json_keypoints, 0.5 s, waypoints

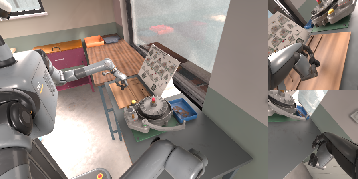R 553 -379 132, -1 -2 -100, 91 42 -1, 7, tips 17 30 107, 25 63 109, 6 44 75, -13 41 66. L 513 380 51, -1 1 -100, -80 60 1, 8, tips 17 -28 107, 25 -62 108, 6 -44 66, -13 -41 59. Base. Camera 312 -575 702, 24 78 -58, 93 -35 -8
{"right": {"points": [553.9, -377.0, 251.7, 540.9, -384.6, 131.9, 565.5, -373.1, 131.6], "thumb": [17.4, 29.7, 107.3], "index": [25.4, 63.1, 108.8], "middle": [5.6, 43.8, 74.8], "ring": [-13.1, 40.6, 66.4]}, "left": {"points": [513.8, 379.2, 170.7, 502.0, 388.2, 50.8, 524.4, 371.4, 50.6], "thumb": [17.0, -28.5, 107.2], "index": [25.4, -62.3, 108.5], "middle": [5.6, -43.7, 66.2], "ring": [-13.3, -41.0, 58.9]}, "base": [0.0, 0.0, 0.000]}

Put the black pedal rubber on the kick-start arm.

{"right": {"points": [553.8, -376.7, 252.1, 540.3, -384.5, 132.3, 565.7, -372.6, 132.0], "thumb": [17.5, 29.8, 107.3], "index": [25.4, 63.5, 109.2], "middle": [5.6, 43.8, 74.9], "ring": [-13.3, 40.7, 65.8]}, "left": {"points": [541.9, 285.8, 216.7, 533.1, 292.6, 96.8, 548.9, 280.4, 96.6], "thumb": [18.1, -31.0, 106.2], "index": [25.4, -58.5, 106.9], "middle": [5.6, -43.7, 66.1], "ring": [-13.2, -41.5, 58.6]}}
